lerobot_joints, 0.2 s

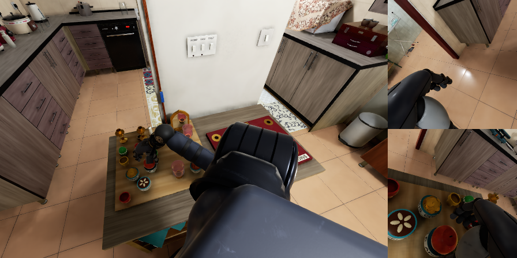R joints -5 22 7 114 32 -74 -12, 457 -304 105, 0 0 -100, 97 26 0, 70, tips 15 4 124, 21 89 125, 3 89 126, -12 90 122, -28 91 109. L joints 60 92 -67 141 52 -69 69, 400 340 297, 0 0 -100, -98 -20 0, 96, tips 15 12 123, 21 -106 124, 4 -106 125, -13 -107 122, -28 -104 102. Torso joints 815. Base. Head -61 47. Camera 88 -70 726, 33 -60 -73, -88 -48 0
{"right_j1.pos": -5.1, "right_j2.pos": 22.4, "right_j3.pos": 7.4, "right_j4.pos": 114.3, "right_j5.pos": 32.1, "right_j6.pos": -73.9, "right_j7.pos": -11.9, "right_grip.pos": 73, "right_thumb_x.pos": 14.7, "right_thumb_y.pos": 4.0, "right_thumb_z.pos": 124.5, "right_index_x.pos": 21.1, "right_index_y.pos": 89.2, "right_index_z.pos": 125.4, "right_middle_x.pos": 3.5, "right_middle_y.pos": 89.2, "right_middle_z.pos": 125.6, "right_ring_x.pos": -12.5, "right_ring_y.pos": 89.7, "right_ring_z.pos": 121.9, "right_little_x.pos": -28.0, "right_little_y.pos": 91.2, "right_little_z.pos": 108.6, "left_j1.pos": 60.3, "left_j2.pos": 92.3, "left_j3.pos": -66.7, "left_j4.pos": 141.2, "left_j5.pos": 51.7, "left_j6.pos": -68.8, "left_j7.pos": 68.7, "left_grip.pos": 100, "left_thumb_x.pos": 15.1, "left_thumb_y.pos": 12.0, "left_thumb_z.pos": 123.1, "left_index_x.pos": 21.1, "left_index_y.pos": -105.7, "left_index_z.pos": 124.2, "left_middle_x.pos": 4.0, "left_middle_y.pos": -106.2, "left_middle_z.pos": 125.3, "left_ring_x.pos": -12.5, "left_ring_y.pos": -106.9, "left_ring_z.pos": 121.5, "left_little_x.pos": -28.1, "left_little_y.pos": -104.4, "left_little_z.pos": 102.2, "t1.pos": 815.3, "forward.pos": 0.0, "left.pos": 0.0, "turn_left.pos": 0.0, "pan.pos": -61.5, "tilt.pos": 47.1}

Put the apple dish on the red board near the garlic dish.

{"right_j1.pos": -6.4, "right_j2.pos": 21.3, "right_j3.pos": 6.3, "right_j4.pos": 109.7, "right_j5.pos": 31.3, "right_j6.pos": -68.3, "right_j7.pos": -14.1, "right_grip.pos": 74, "right_thumb_x.pos": 14.8, "right_thumb_y.pos": 3.6, "right_thumb_z.pos": 124.4, "right_index_x.pos": 21.0, "right_index_y.pos": 89.4, "right_index_z.pos": 125.4, "right_middle_x.pos": 3.5, "right_middle_y.pos": 89.4, "right_middle_z.pos": 125.7, "right_ring_x.pos": -12.4, "right_ring_y.pos": 89.8, "right_ring_z.pos": 121.9, "right_little_x.pos": -27.9, "right_little_y.pos": 91.2, "right_little_z.pos": 108.7, "left_j1.pos": 60.3, "left_j2.pos": 92.3, "left_j3.pos": -66.7, "left_j4.pos": 141.2, "left_j5.pos": 51.7, "left_j6.pos": -68.8, "left_j7.pos": 68.7, "left_grip.pos": 100, "left_thumb_x.pos": 15.1, "left_thumb_y.pos": 12.0, "left_thumb_z.pos": 123.1, "left_index_x.pos": 21.1, "left_index_y.pos": -105.7, "left_index_z.pos": 124.2, "left_middle_x.pos": 4.0, "left_middle_y.pos": -106.2, "left_middle_z.pos": 125.3, "left_ring_x.pos": -12.5, "left_ring_y.pos": -106.9, "left_ring_z.pos": 121.5, "left_little_x.pos": -28.1, "left_little_y.pos": -104.4, "left_little_z.pos": 102.2, "t1.pos": 815.3, "forward.pos": 0.0, "left.pos": 0.0, "turn_left.pos": 0.0, "pan.pos": -61.5, "tilt.pos": 47.1}
